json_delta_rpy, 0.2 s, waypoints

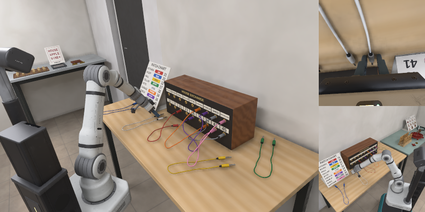R 645 -4 17, 45 -35 -82, 60 80 -1, 24. Base. Camera -424 -698 682, 77 48 -43, 48 -87 -11

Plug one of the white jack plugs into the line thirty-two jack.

{"arm": {"position": {"x": 0.0, "y": 0.1, "z": -0.2}, "grip": 0.00}}
